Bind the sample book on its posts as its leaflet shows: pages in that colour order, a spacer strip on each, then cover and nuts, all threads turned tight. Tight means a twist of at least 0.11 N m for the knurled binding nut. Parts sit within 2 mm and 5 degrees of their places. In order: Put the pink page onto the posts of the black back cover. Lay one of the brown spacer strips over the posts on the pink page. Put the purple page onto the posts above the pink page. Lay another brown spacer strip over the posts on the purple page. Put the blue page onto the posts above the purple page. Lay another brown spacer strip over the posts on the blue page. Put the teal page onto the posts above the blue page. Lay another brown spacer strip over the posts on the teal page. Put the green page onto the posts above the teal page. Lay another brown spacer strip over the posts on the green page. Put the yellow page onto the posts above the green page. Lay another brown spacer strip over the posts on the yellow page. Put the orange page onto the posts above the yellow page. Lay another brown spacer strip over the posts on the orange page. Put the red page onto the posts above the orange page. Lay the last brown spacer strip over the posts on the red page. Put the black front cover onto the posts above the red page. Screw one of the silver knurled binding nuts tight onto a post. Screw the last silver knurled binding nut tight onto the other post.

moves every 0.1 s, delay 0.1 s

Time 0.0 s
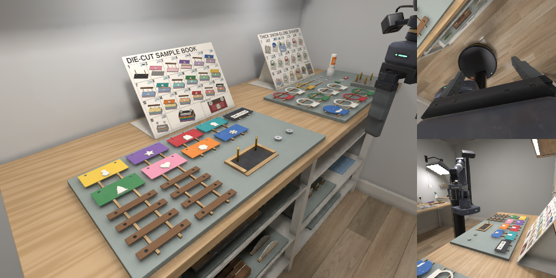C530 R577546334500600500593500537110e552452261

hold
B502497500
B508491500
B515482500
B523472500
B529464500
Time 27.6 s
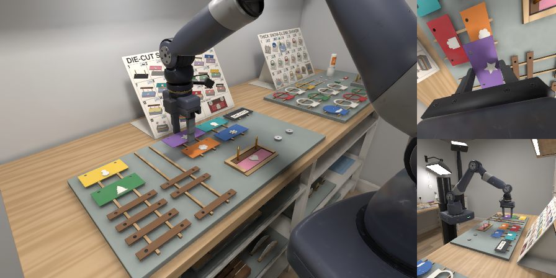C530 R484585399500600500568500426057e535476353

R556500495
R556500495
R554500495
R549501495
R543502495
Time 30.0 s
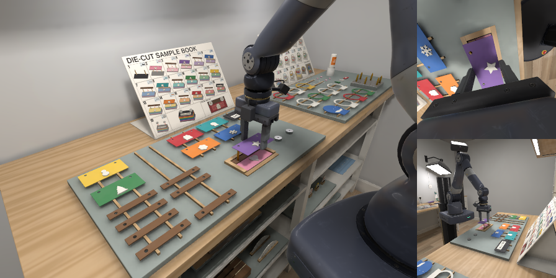C530 R531590393500600500568500427057e558463350

R501514499
R501516499
R500514499
R500511500
R501508500
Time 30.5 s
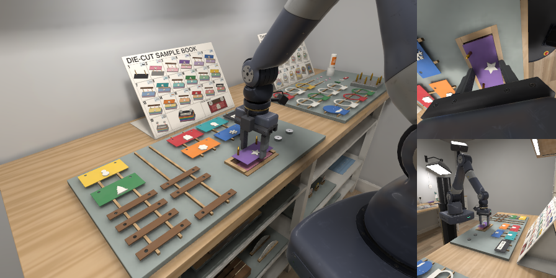C530 R531596393500600500568500427057e555467354

R501505500500499500510
hold
hold
hold
hold
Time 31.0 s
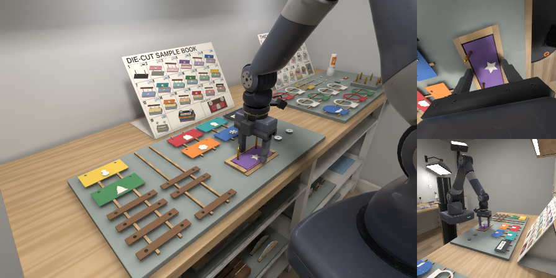C530 R531600393500600500568500427067e554468356

hold
R501492499
R501483499
R501473500
R499468498500500500462
R488475490
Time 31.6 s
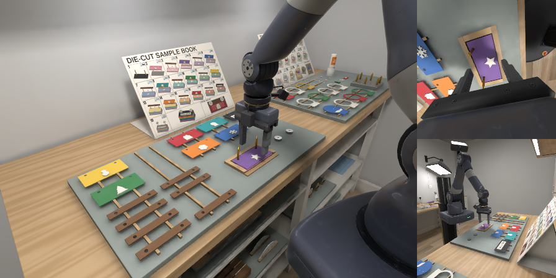C530 R530591393500600500568500427067e557465352

R476487482
R466494475
R460499470
R458503468500501501500
R458507467
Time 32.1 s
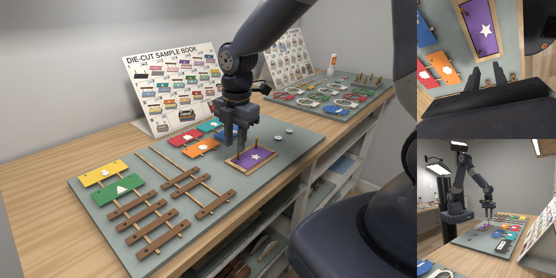C530 R514586381500600500568500427029e553462343

R459510468
R460511469
R463511471
R468509475
R476507481
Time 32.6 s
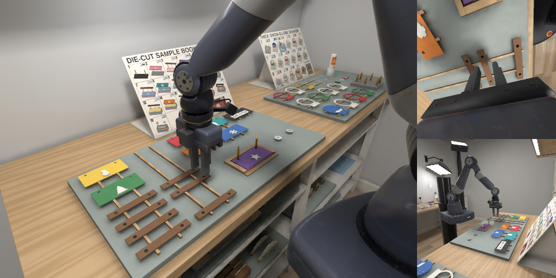C530 R493591366500600500568500426029e539467338

R484504487
R490502492
R495501496
R498500498
hold
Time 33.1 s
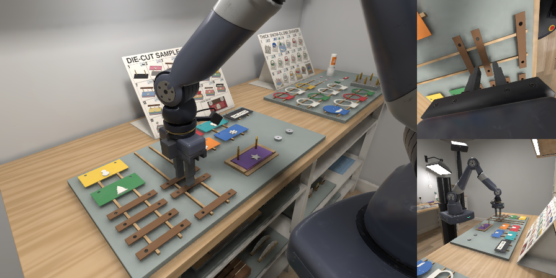C530 R484594360500600500568500426029e533470336

hold
R501500500
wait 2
R498505497
R495510495
R497513497
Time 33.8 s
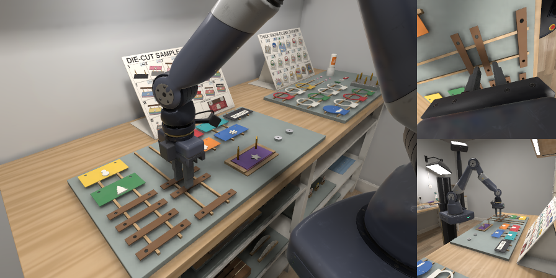C530 R483596359500600500568500427029e532470336

R500512499
R501508500
R501504500
hold
R501500500
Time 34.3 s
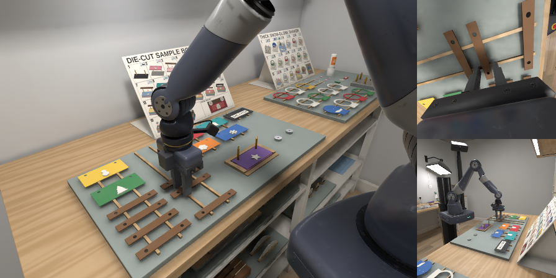C530 R483600358500600500568500426029e528473337

R501499500500500500484
hold
hold
hold
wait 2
R501493500
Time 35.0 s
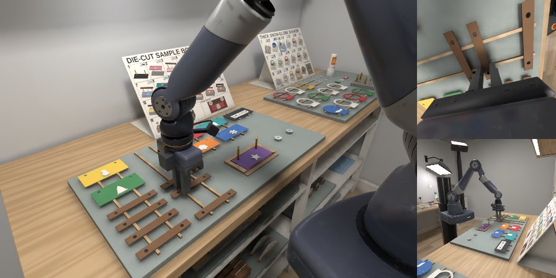C530 R483600358500600500568500426017e528473337

R502486501
R508479506
R516474513
R525475522
R533479528
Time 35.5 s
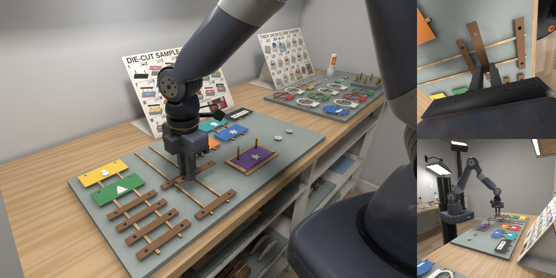C530 R486592361500600500568500427017e535469336

R537486532
R539491534
R540496534
R540499534
R536501531
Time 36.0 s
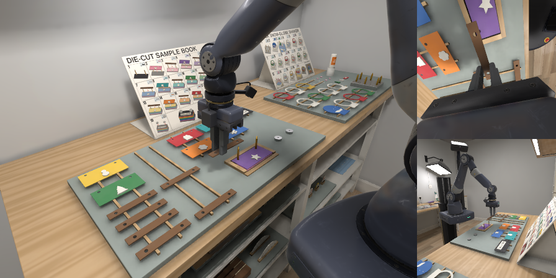C530 R506585378499600500568500426017e548463341

R531503527
R524503520
R517503514
R510502508
R506501505
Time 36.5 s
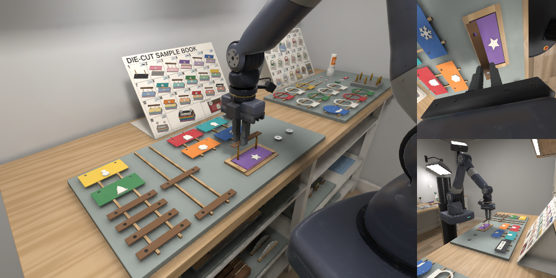C530 R521587391500600500568500427017e554463347

hold
hold
R500499499500499500500
hold
R501500500500500500500
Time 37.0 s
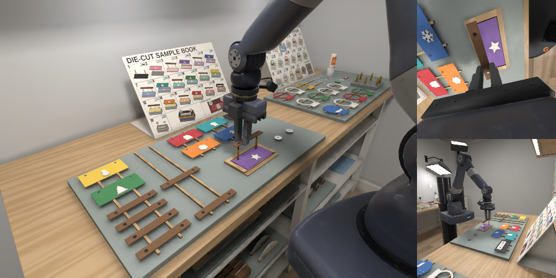C530 R522587392500600500568500427017e555464348

hold
R501502500
R501503500
R501505499
R501506499
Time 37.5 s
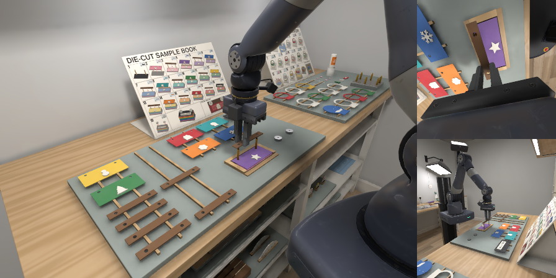C530 R522588392500600500568500427017e554464349

R500508500
R500510500
R501514500
R501516500
R501515500
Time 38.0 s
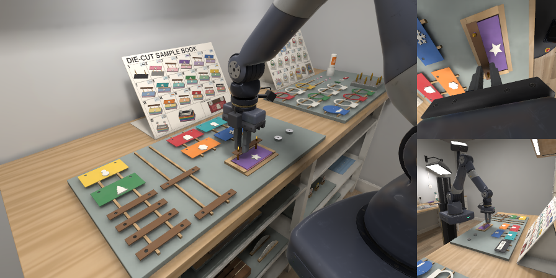C530 R522594392500600500568500427017e552467352

R501511499
R501508499
R501504500500500500510
R501501500500500500508
hold
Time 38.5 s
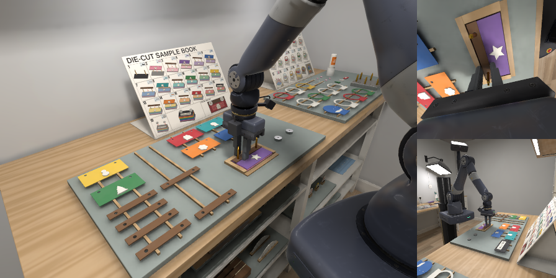C530 R522599392500600500568500427024e550469355

R500500500
hold
hold
hold
R501492499
R501483499
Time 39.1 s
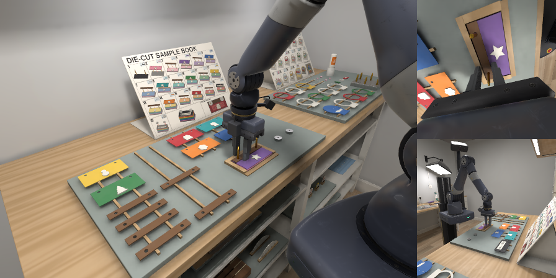C530 R522599392500600500568500427025e550470355

R501473499
R501469502500500500540
R499476513500500500540
R497487526500500500540
R496497537
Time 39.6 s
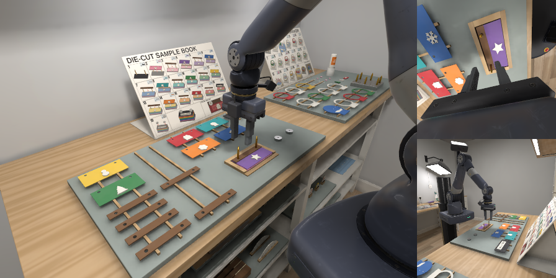C530 R522587396500600500568500427044e554464350

R495504543
R494509545
R495512544
R496512540
R496511535
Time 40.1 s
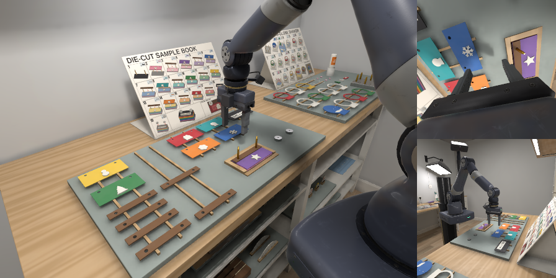C530 R519590420500600500568500427071e551474363

R497508527
R498505518
R499502511
R500501505
R501500502500501500500
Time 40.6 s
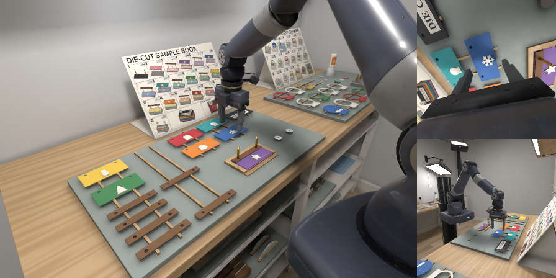C530 R518594431500600500568500427071e549483372

hold
hold
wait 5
R502504501
R503510503
R503513502
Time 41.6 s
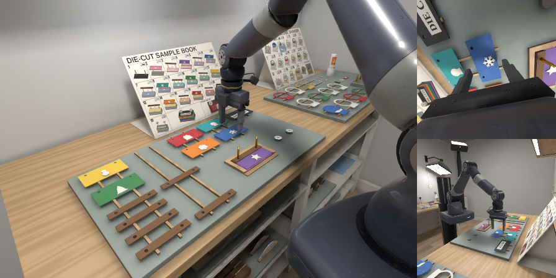C530 R518594432500600500568500426071e549484373

R502512500
R501508499
R501504499
hold
hold
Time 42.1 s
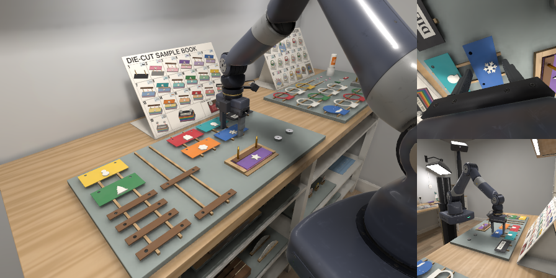C530 R518601433500600500568500426071e549487375

R500499499501499500483
hold
R501499500500500500500
hold
hold
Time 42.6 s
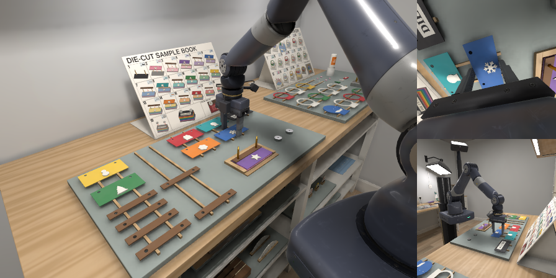C530 R518601432500600500568500427058e548487375

hold
R501493499
R501485497
R504477490
R507473481
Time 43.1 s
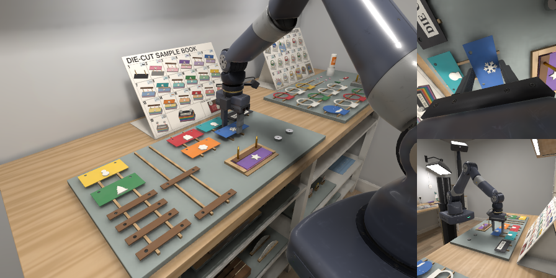C530 R519597432500600500568500427057e549485374

R511474469
R514478458
R516486452
R517493451
R516498454
